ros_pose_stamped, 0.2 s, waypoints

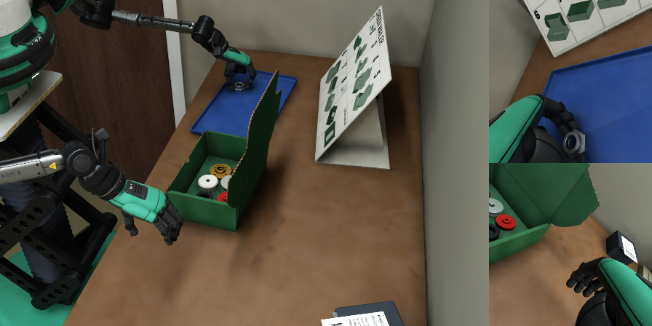R 454 -267 899, -1 0 -100, 97 24 -1, 56, tips 15 12 125, 21 82 125, 4 82 125, -12 83 121, -27 85 110. L 461 463 798, 0 0 -100, -87 -49 0, 31, tips 15 -23 124, 24 -70 125, 7 -69 125, -10 -40 62, -21 -39 56. Base. Camera 788 -924 1656, -17 75 -64, 98 22 0
right_pose: {position: {x: 0.4541, y: -0.2666, z: 0.8990}, orientation: {x: -0.616, y: -0.788, z: 0.002, w: 0.006}}
right_gripper: {position: 0.0558}
right_thumb: {thumb_x: 0.0148, thumb_y: 0.0116, thumb_z: 0.1245}
right_index: {index_x: 0.0209, index_y: 0.0824, index_z: 0.1252}
right_middle: {middle_x: 0.0042, middle_y: 0.0824, middle_z: 0.1250}
right_ring: {ring_x: -0.0120, ring_y: 0.0828, ring_z: 0.1214}
right_little: {little_x: -0.0270, little_y: 0.0847, little_z: 0.1096}
left_pose: {position: {x: 0.4613, y: 0.4629, z: 0.7983}, orientation: {x: 0.864, y: -0.504, z: 0.000, w: 0.001}}
left_gripper: {position: 0.0312}
left_thumb: {thumb_x: 0.0151, thumb_y: -0.0233, thumb_z: 0.1239}
left_index: {index_x: 0.0236, index_y: -0.0698, index_z: 0.1251}
left_middle: {middle_x: 0.0065, middle_y: -0.0691, middle_z: 0.1248}
left_ring: {ring_x: -0.0096, ring_y: -0.0399, ring_z: 0.0624}
left_little: {little_x: -0.0207, little_y: -0.0389, little_z: 0.0561}
base: {forward: 0.0000, left: 0.0000, turn_left: 0.000}

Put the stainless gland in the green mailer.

right_pose: {position: {x: 0.4541, y: -0.2665, z: 0.8990}, orientation: {x: -0.616, y: -0.788, z: 0.002, w: 0.006}}
right_gripper: {position: 0.0557}
right_thumb: {thumb_x: 0.0151, thumb_y: 0.0124, thumb_z: 0.1245}
right_index: {index_x: 0.0210, index_y: 0.0828, index_z: 0.1252}
right_middle: {middle_x: 0.0043, middle_y: 0.0822, middle_z: 0.1249}
right_ring: {ring_x: -0.0120, ring_y: 0.0821, ring_z: 0.1213}
right_little: {little_x: -0.0270, little_y: 0.0848, little_z: 0.1095}
left_pose: {position: {x: 0.4610, y: 0.4630, z: 0.7972}, orientation: {x: 0.864, y: -0.504, z: -0.002, w: 0.002}}
left_gripper: {position: 0.0163}
left_thumb: {thumb_x: 0.0165, thumb_y: -0.0386, thumb_z: 0.1202}
left_index: {index_x: 0.0226, index_y: -0.0615, index_z: 0.1234}
left_middle: {middle_x: 0.0055, middle_y: -0.0602, middle_z: 0.1220}
left_ring: {ring_x: -0.0096, ring_y: -0.0399, ring_z: 0.0602}
left_little: {little_x: -0.0202, little_y: -0.0399, little_z: 0.0542}
base: {forward: 0.0002, left: 0.0001, turn_left: 0.000}
